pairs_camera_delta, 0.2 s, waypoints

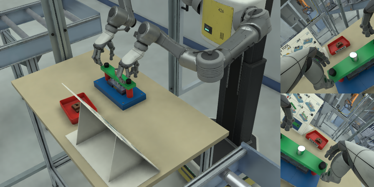R -176 -168 1663, 6 82 57, -80 39 -46, 51, tips 13 16 134, 26 84 135, 7 84 135, -11 45 67. L -53 -75 1527, 4 80 60, 80 -38 46, 52, tips 13 -15 134, 26 -83 136, 6 -84 136, -11 -44 68. Base. Camera 986, -5 -80 -59

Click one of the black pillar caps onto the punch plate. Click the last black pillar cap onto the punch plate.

R: position x=-6 y=-43 z=+12 rotation rx=+0.4 ry=-0.1 rz=+0.1 grip=+9 thumb thumb_x=-1 thumb_y=-4 thumb_z=+0 index index_x=+0 index_y=+5 index_z=+0 middle middle_x=+0 middle_y=+5 middle_z=+0 ring ring_x=+0 ring_y=-1 ring_z=+4 | L: position x=+31 y=-16 z=-28 rotation rx=-0.3 ry=+0.4 rz=-0.6 grip=+9 thumb thumb_x=-1 thumb_y=+4 thumb_z=+0 index index_x=+0 index_y=-5 index_z=+0 middle middle_x=+0 middle_y=-5 middle_z=+0 ring ring_x=+0 ring_y=+1 ring_z=+2 | base forward=+0 left=+0 turn_left=+0.0
